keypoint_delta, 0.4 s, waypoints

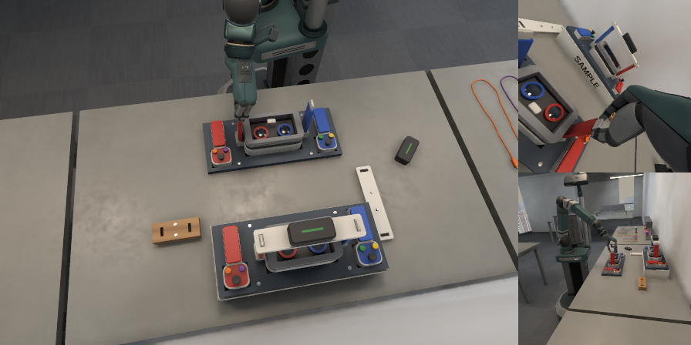R -31 652 436, -22 97 -6, 19 -2 -98, 9, tips 16 29 125, 15 63 126, 7 44 67. Base. Camera 826, 3 92 39, 100 -3 0

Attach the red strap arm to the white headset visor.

R499506500499499507502499493t501494500i500506500m500500500 B500500500
